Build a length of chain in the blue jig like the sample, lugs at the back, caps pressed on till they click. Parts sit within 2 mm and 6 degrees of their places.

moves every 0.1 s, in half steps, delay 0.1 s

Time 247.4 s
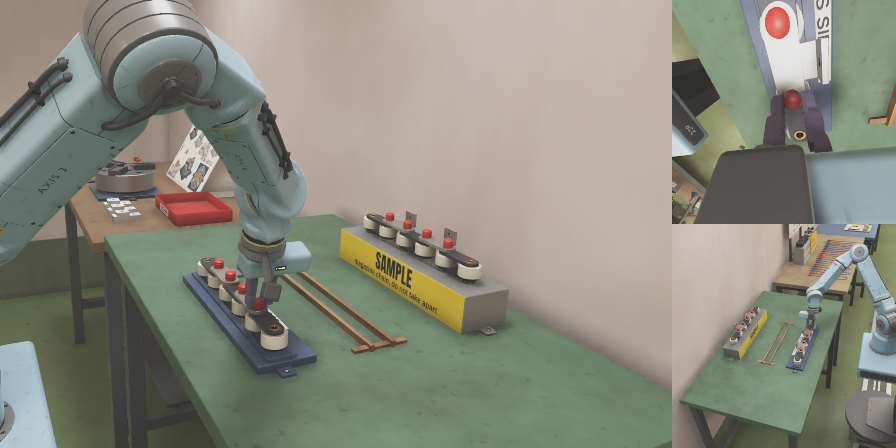C516 R469599470485596524587501549021e455503394

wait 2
R498502499
R498498496
R498486496
R498468499500500500540
R499446502500500500540
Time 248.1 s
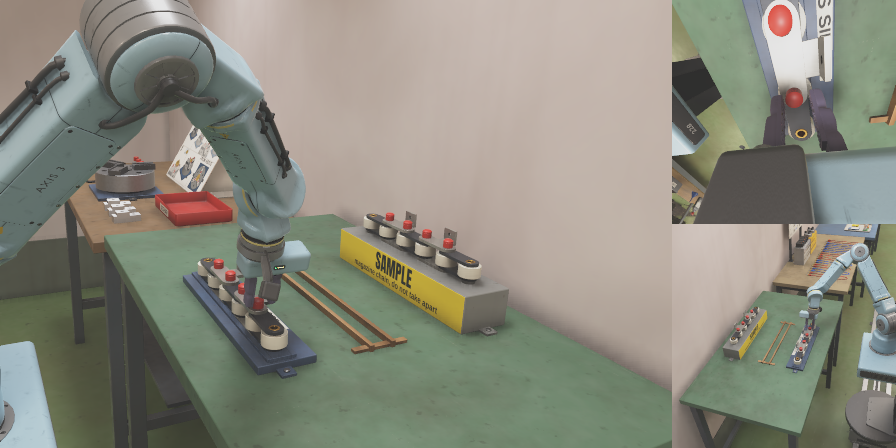C516 R469598469485596524587501549026e454502394

R500428500500500500540
R500414500500500500534
R500414500
R500426500
R500444500
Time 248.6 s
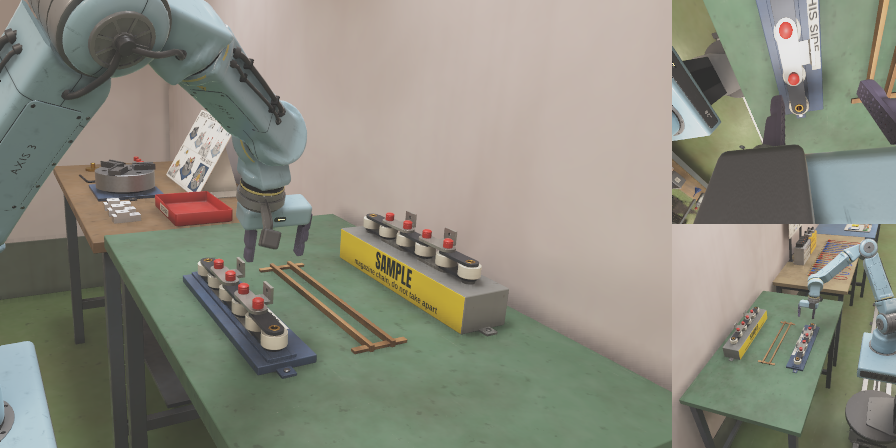C516 R469578469486596524587501548072e444494390

R500464500
R500480500
R500492500
hold
hold
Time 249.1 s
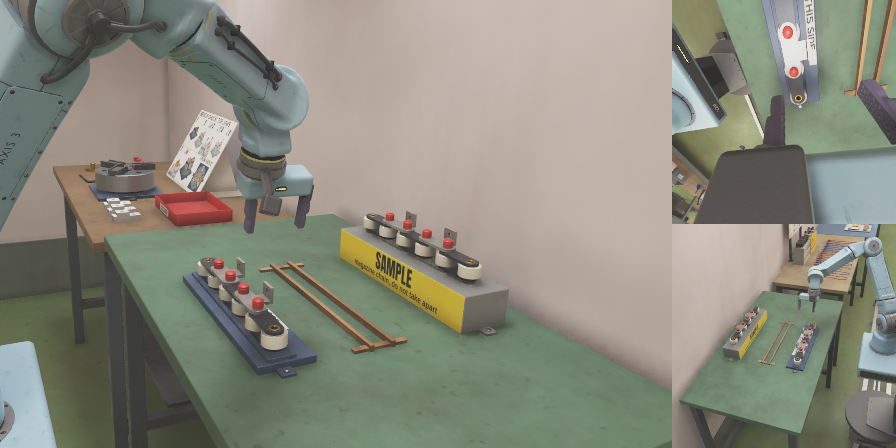C516 R469569469485596524587501548072e440491390

hold
R500500500
hold
hold
hold
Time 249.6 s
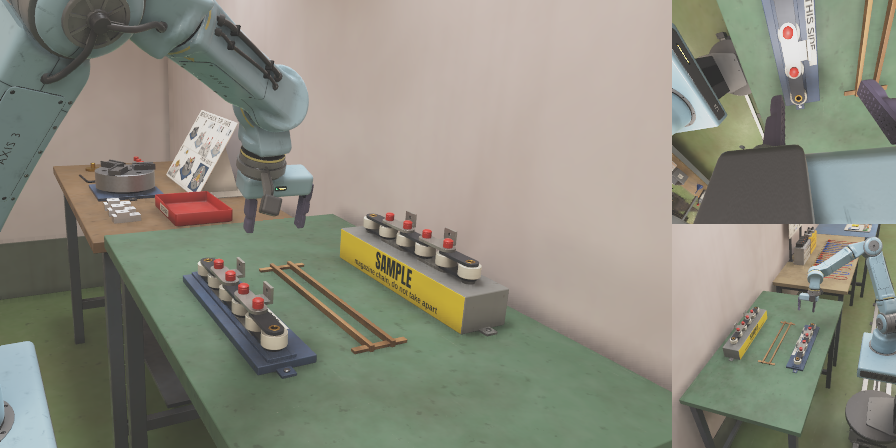C516 R469569469485596524587501549072e440491390

hold
hold
hold
hold
hold
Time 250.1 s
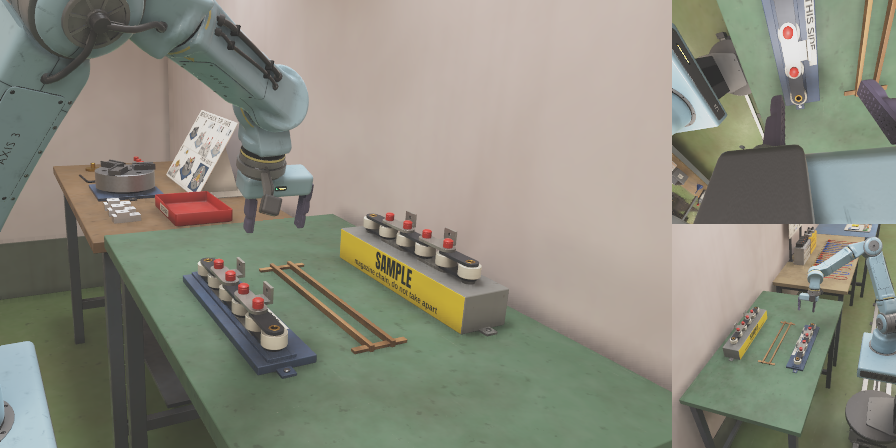C516 R469568469485596524587501549072e440491390

done
